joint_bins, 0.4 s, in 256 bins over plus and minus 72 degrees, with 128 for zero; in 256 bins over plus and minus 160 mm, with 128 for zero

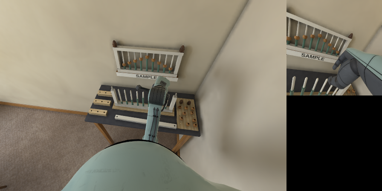R joints 21 9 134 -4 -88 21, 582 -175 1108, 37 3 -93, 73 -63 27, 15, tips 19 32 149, 20 81 150, 8 52 89, -13 48 80. Torso joints 715. Base. Head -9 53. Camera 103 -12 1687, 60 -10 -79, -16 -99 0

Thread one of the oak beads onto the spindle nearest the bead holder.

133 114 126 115 148 152 34 128 128 128 128 128 128 128 128 128 128 128 128 128 128 128 128 128 128
